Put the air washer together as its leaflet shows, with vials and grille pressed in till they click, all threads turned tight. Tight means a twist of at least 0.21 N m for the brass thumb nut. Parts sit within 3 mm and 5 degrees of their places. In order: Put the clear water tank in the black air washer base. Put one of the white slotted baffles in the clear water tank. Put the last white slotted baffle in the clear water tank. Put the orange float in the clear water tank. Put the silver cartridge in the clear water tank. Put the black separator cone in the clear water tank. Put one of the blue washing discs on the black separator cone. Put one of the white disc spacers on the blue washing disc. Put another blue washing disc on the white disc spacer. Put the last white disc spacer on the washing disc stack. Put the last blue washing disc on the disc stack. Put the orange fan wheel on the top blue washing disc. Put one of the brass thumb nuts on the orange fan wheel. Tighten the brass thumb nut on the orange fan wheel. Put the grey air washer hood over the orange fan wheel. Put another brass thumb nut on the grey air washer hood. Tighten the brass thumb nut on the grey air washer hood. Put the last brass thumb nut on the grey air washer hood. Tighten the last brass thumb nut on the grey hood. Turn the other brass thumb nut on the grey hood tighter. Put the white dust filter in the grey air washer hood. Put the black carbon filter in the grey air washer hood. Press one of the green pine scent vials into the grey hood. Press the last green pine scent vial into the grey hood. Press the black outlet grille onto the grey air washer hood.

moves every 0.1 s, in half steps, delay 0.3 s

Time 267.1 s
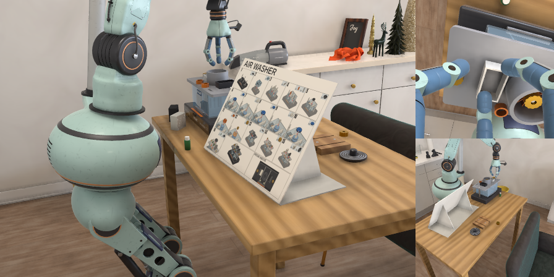C519 R513568664499600501509501400039t500473647i524514647m476513647e467458607

R591530448499456498500
R587528446499454498500
R586528444500454497500
R584528442500456497500
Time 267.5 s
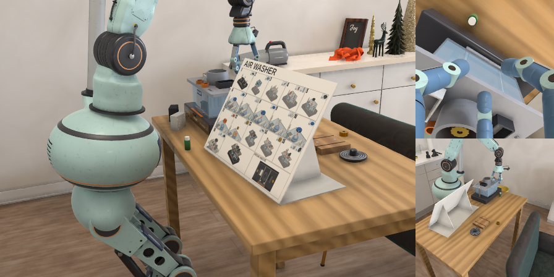C519 R533575654499600500541500409039t500473647i524514647m476513647e477463608

R585528440499454498500
R582528439499454498500
R578528437499456498500
R580530433499456498500
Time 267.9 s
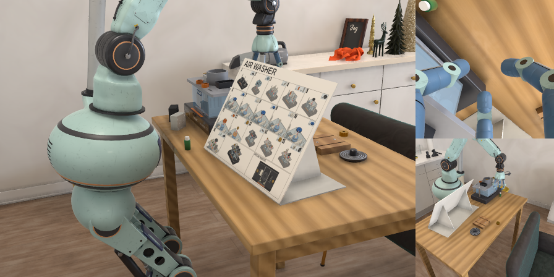C519 R552581641500600501569501428039t500473647i524514647m476513647e488469607

R577528433499456498500
R578528430500454500500
R574528432502456499500
R575530430500456497500
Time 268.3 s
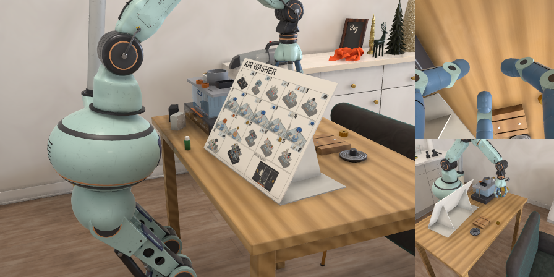C519 R569587628500600500589500455039t500473647i524514647m476513647e499478604

R576528428499454498500
R575528430499456498500
R572528432499458498500
R567530436499458498500
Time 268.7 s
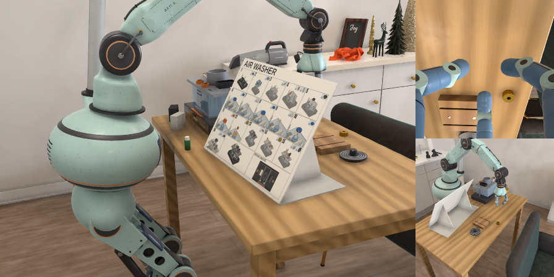C519 R585593612499600501599501487039t500473647i524514647m476513647e510489598

R555530447500462497500
R538530464500472497500
R518526484499482498500
R505514496
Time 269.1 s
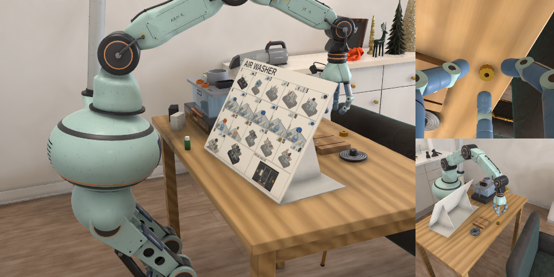C519 R601599597499600500598501519039t500473647i524514647m476513647e520504592

R500504500
hold
R500500500500500500500
hold
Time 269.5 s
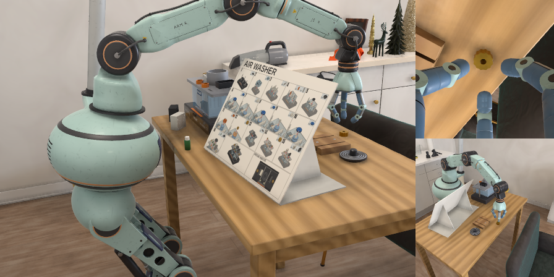C519 R606604592500600500594500534039t500473647i524514647m476513647e524512589

hold
R500512500
R499524498
R499536498
R499542498
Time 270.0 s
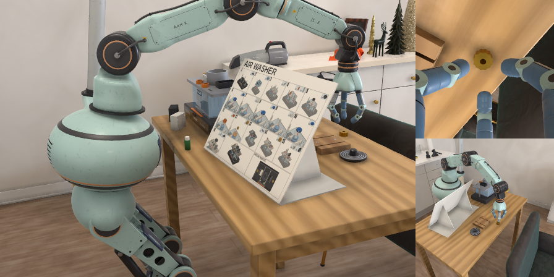C519 R606604592500600500594500534039t500473647i524514647m476513647e524512589

R499538498
R500528500
R500514500
hold
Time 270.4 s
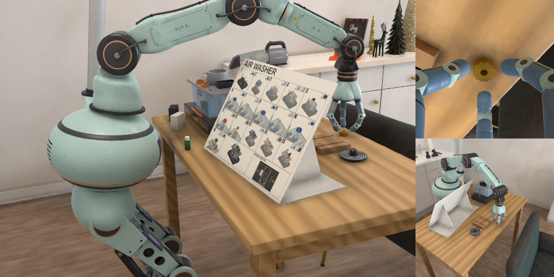C519 R606613592500600500594500534039t500473647i524514647m476513647e525517589

R500500500
hold
Rt500506500i495497500m505498500
hold
Rt500506500i495497500m505498500
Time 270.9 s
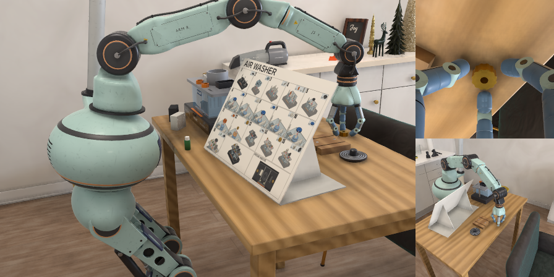C519 R606615592500600500594500534039t500473647i524514647m476513647e526518589

Rt500506500i495497500m505497500
Rt500506500i495497500m504497500
Rt500501500i495497500m500499500
Rt500503498i497498498m503498498
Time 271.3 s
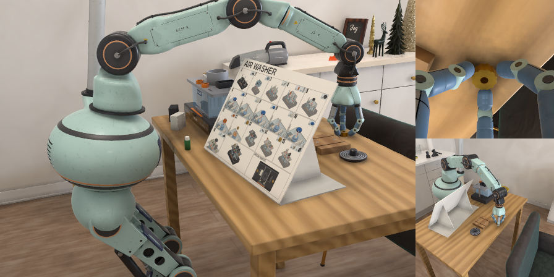C519 R606615592500600500594500534028t500479647i519511647m481512647e526518589

Rt500507497i493496496m508495496
R500498500
R500488500500498500500i494496497m507496497
R497474502500490500500
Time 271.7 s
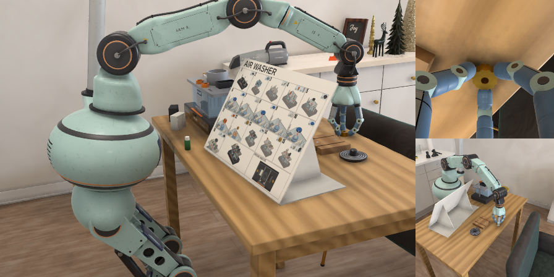C519 R606615592500600500594500534024t500481647i517510647m481511647e526518589

R479456508500468500500
R459442518500444500500
R436438528500428500500
R418442534500420500500t500507497i493495497m508495497
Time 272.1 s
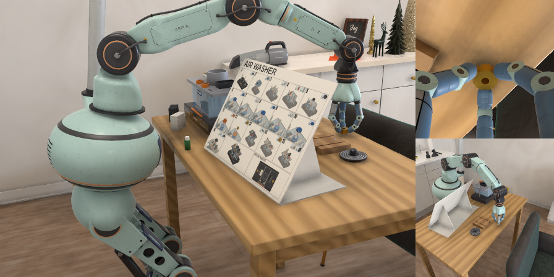C519 R605611592500600500592500540023t500482647i516510647m482511647e525516589

R409444535498416501500i492494496m509495496
R408446533500414503500t500508497m510494496
R408450531500416503500
R407452526500416503500
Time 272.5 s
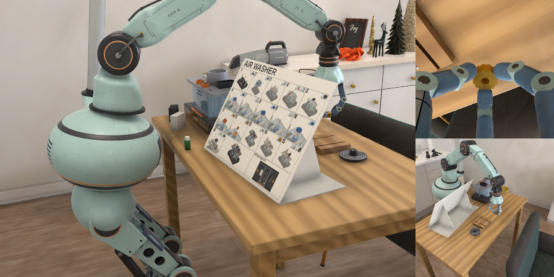C519 R590599599501600500557499582023t500482647i516510647m482511647e516496592

R403452524500416503500m509495496
R402452523500414503500
R403454520500416503500
R399456515501414502500
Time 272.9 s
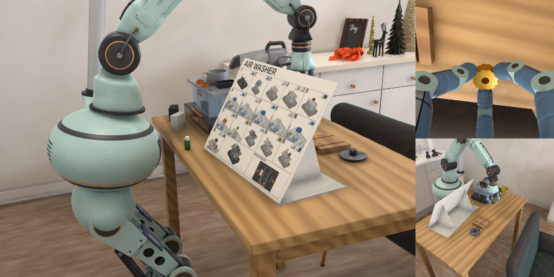C519 R570588605501600500496500600023t500482647i517510647m482511647e501477595

R397458512501414502500
R400460509500418503500
R399460508498418501500
R402462508498418501500
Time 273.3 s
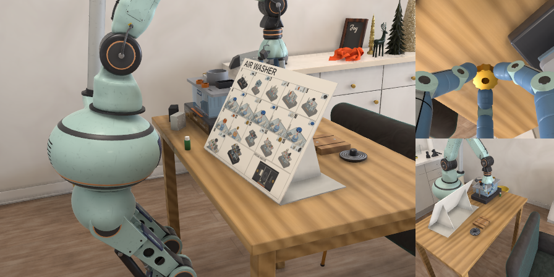C519 R548578609501600501438500578023t500482647i517510647m482511647e483463594

R406468507500420503500
R422480506500430503500
R451496504500448503500
R478510504500466503500
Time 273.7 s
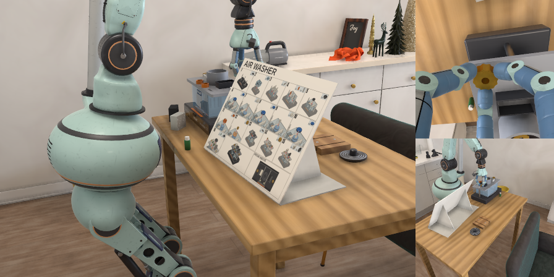C519 R527570611501600500404501528023t500482647i517510647m482511647e463454591

R494510502501484502500t500507497i493495497m507495497
Rt500506497i494496497m506495497
hold
hold
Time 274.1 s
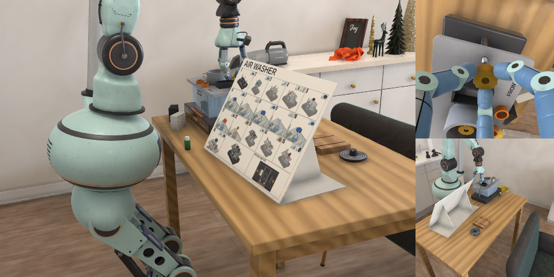C519 R517570612500600500400500493023t500482647i517510647m482511647e454451588

Rm507496497
R503504500
R503510500
R500512500
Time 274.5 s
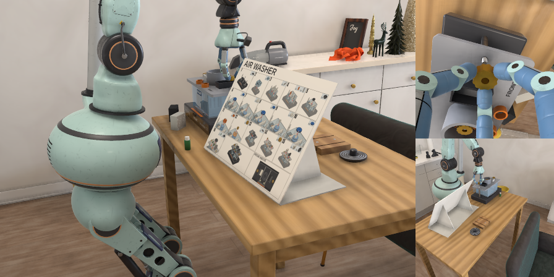C519 R517570612500600500400500493023t500482647i516510647m482510647e454451588

R500512500
R500510500
R500510500
R500510500
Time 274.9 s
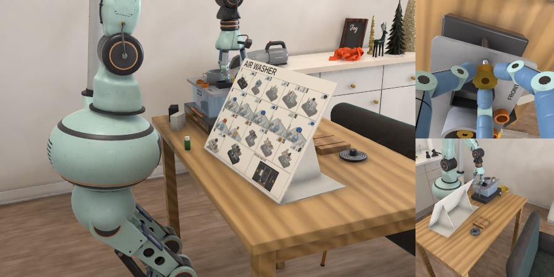C519 R518572612500600500400500493023t500482647i517510647m482511647e456452589

R500512500
R500512500
R500510500
R500510500
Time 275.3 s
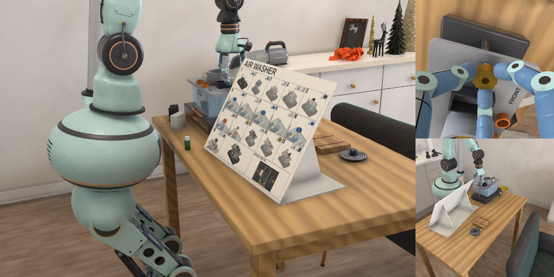C519 R518574612500600500400500493023t500482647i517510647m482511647e457452589

R500512500
R500512500
R500510500
R500500500i493495497m507495497
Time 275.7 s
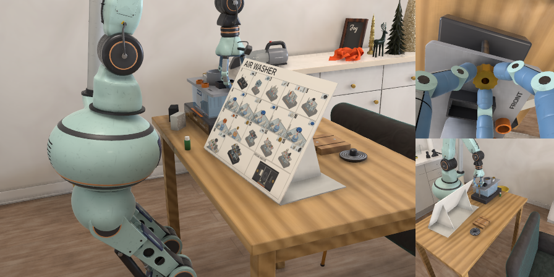C519 R518577612500600500400500493023t500482647i517510647m482511647e459453590

Rm508495497
hold
hold
hold
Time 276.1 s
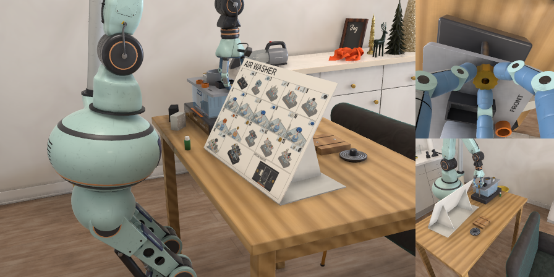C519 R518578612500600500400500493023t500482647i517510647m483511647e460453590

hold
R498500501499502498500i494496497m507496497
R498500501499510498500t500508497i490494496m510493495
R500500500500524500500t500510496i488493494m512492494
R500500500501544502500
R500500500500574500500
R500500500500600500500
R500500500500612500500t500511495i487493493m512492493
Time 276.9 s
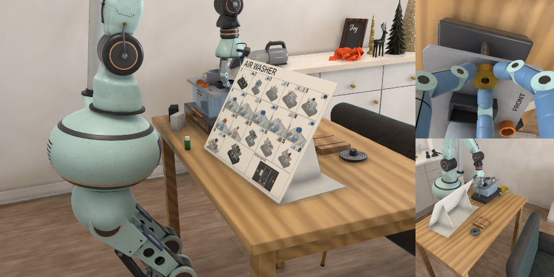C519 R517578612500600500400500502022t500481647i517509647m483511647e460453590

R500500500500616500500t500512495i485492493m514491493
R498500501500616500500t500514494i484491492m515490492
R498500501500616500500i483491491m516489491
R498500501500616500500t500514493
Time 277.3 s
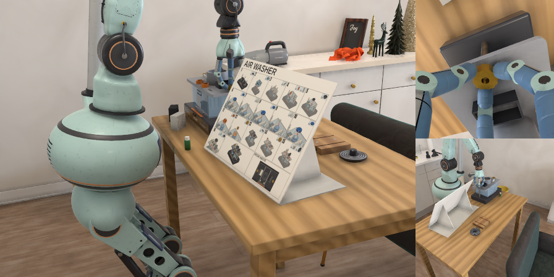C519 R517578612500600500423500564022t500482647i517509647m483511646e460453590

R498500501500614500500
R498500501503616500500
R498500501503616500500
R498500501500616500500
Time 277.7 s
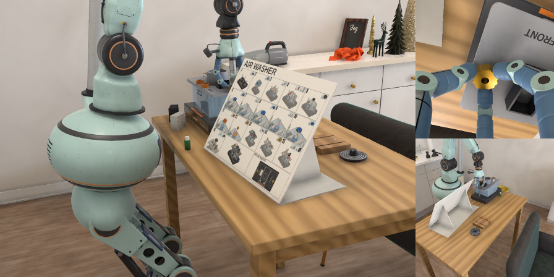C519 R517578612500600500499500600022t500482647i516509647m483510646e460453590

R500500503500616500500
R501500502500616500500
R500500500500614500500
R501500502500618500500
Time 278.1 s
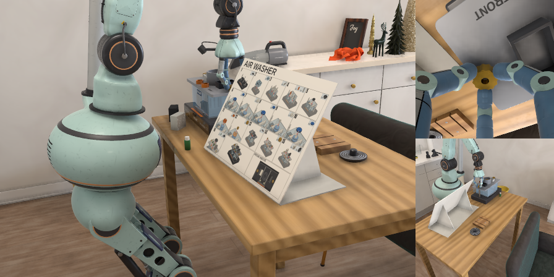C519 R517578612500600500582500557022t500482646i516510646m483510646e460453590

R501500502503616500500
R501500502502614499500
R501500502500616500500
R501500502500616500500
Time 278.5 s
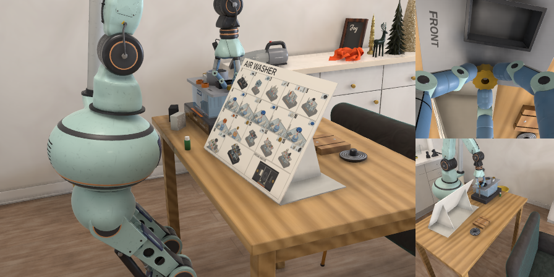C519 R517578612500600499599500485022t500482646i516509646m483510646e460453590

R500500500500616500500
R500500500500614500500
R500500500502614499500
R500500500502614499500
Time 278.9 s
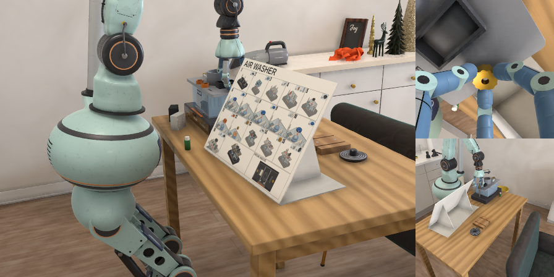C519 R517578612500600500553500415022t500482646i516510646m483510646e460453591

R500500500500614500500
R500500500500616500500
R500500500500606500500
R500500500500566500500
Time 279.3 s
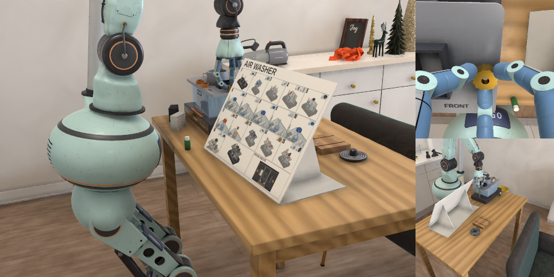C519 R517578612500600500471500404022t500482646i516510646m483510646e460453590

R500500500500524500500
Rt499512495i486492493m514490492
Rt499510496i489493494m511492494
Rt500507497i491495496m509494496
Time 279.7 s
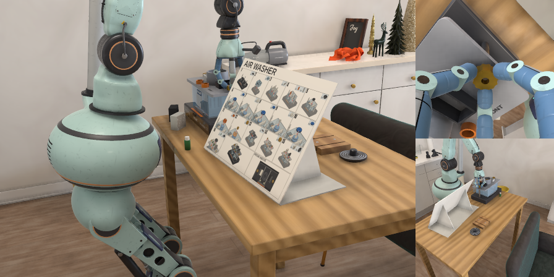C519 R518578612500600500415500447022t500482646i516509646m483510646e460453590

R498500501500496500500t500503499i497498499m503498499
R498500501500490500500t500499500i501500500m499501500
R498498501500476500500t500497500i502501500m497502500
R498498501500456500500t500495500i504502500m496503500
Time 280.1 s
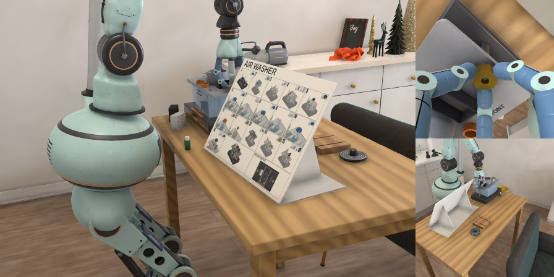C519 R518578612500600500414500448022t500482647i517510647m483510646e460453590

R500496500500424500500t500495499i504502499m496502500
R500496500500398500500m498501500
R500496500500386500500
R500498500500382500500
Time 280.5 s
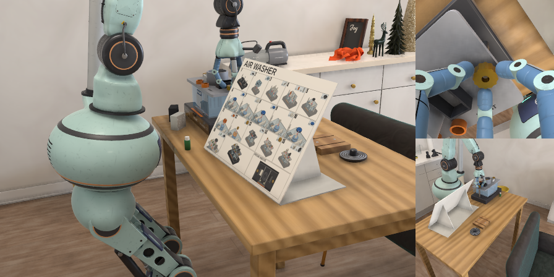C519 R517577612500600500430500428030t500477647i520511647m480512647e460453590

R500500500500384500500
R500500500500384500500
R500500500500382500500
R500500500500382500500
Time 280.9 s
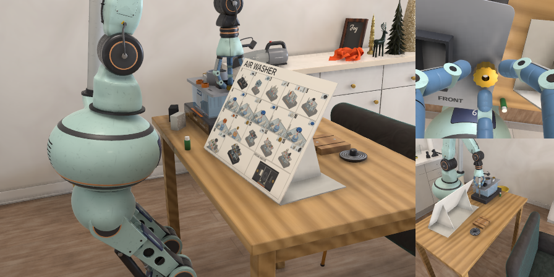C519 R517577612500600500507500400034t500475646i522513646m478513647e459453590

R500500500500382500500
R500500500500382500500
R500500500500384500500
R500500500499384498500
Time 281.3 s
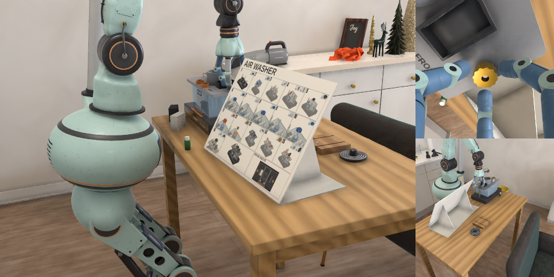C519 R517577612500600500582500443035t500475646i522513646m478513647e459453590

R500500500499382498500
R500500500500382500500
R500500500498384501500
R502500499498386501500
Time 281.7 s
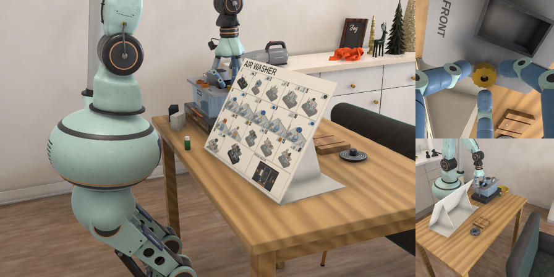C519 R517577612501600500596499527035t500475646i522513646m478513647e459453590

R500500500500384500500
R500500500500382500500
R500500500500384500500
R500500500500384500500
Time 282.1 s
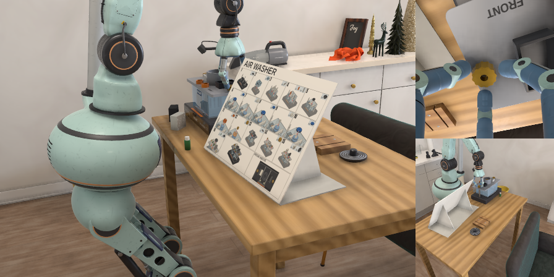C519 R517577612500600500530500595035t500475646i522513646m478513647e459453590

R500500500499382498500
R500500500499384498500
R500500500500384500500
R500502500500382500500
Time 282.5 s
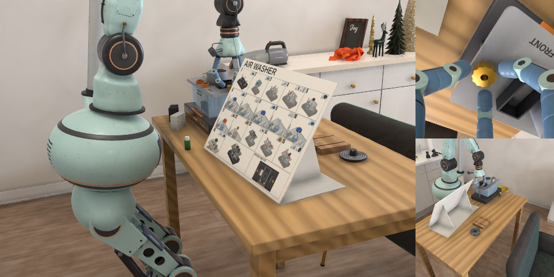C519 R517577612500600500456500590035t500475646i522513646m478513647e459453590

R500504500500384500500
R500504500500392500500
R500504500500432500500
hold
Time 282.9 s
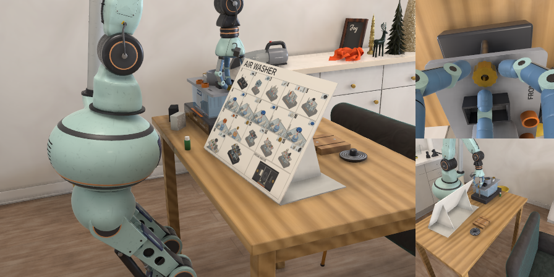C519 R517577612500600500403500523035t500475646i522513646m478513647e459453590

R500500500
hold
Rt500504501i496498501m504497500
R500500500500504500500
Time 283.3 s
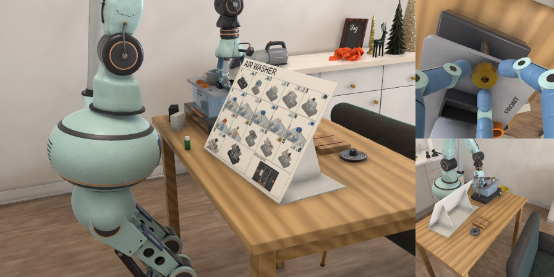C519 R517578612500600500402500482035t500475646i522513646m478513647e460453590

R500500500500510500500t500504500i496498500m504497500
R500500500500524500500t500506500i495497500m505497500
R500500500500544500500t500506500i495497500m505498500
R500500500500574500500t500501499i498499499m501499499
R500500500500602500500t500505497i492496496m507495496
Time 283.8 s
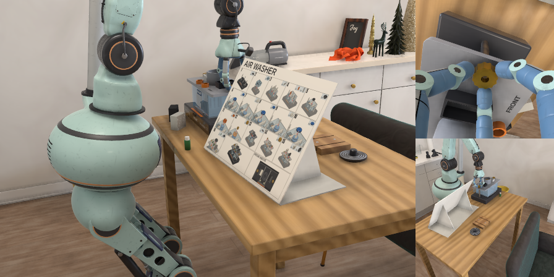C519 R517578612500600500401500488026t500479647i519511647m482510647e460453590

R500502500500614500500t500510494i486493492m513491492
R500500500500616500500t500514493i482491490m516490490
R500500500500616500500t500513494m516490491
R500498500500616500500i483492491
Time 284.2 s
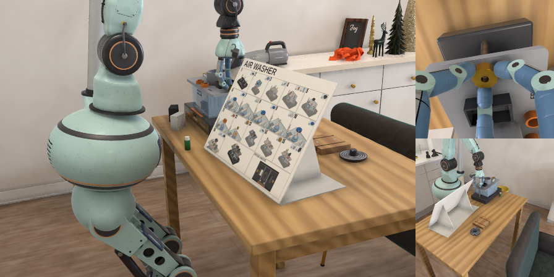C519 R517578612500600500418500557022t500481646i517509647m484509646e460453590

R500498500500618500500
R500500500500618500500
R500498500500618500500
R498498501500618500500
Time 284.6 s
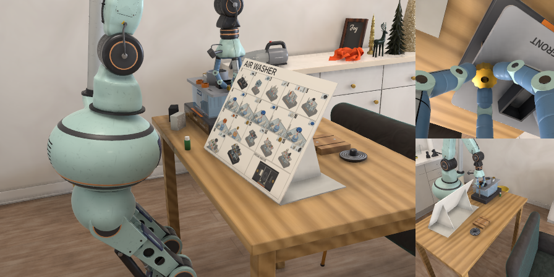C519 R517578612500600500479500598022t500481646i517509646m484509646e460453590

R498498501502616499500
R500498500503618500500
R500498500501618502500
R500500500500616500500
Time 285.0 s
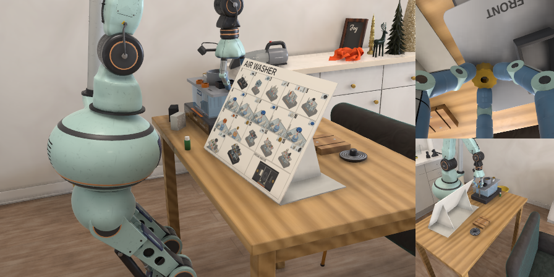C519 R517578612500600499563500578022t500481646i516509646m484509646e460453591

R498500501500618500500
R498498501500618500500
R500498500500616500500
R500498500500620500500
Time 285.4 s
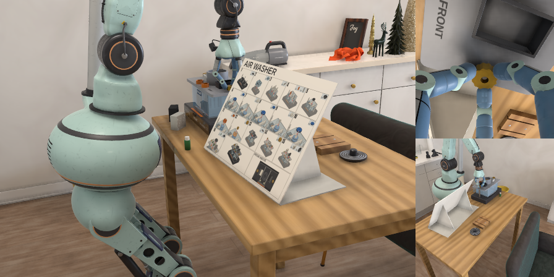C519 R517578612500600500600500501022t500481646i516509646m484509646e460453590

R500498500502620499500
R500500500502618499500
R500500500500618500500
R501498502500616500500
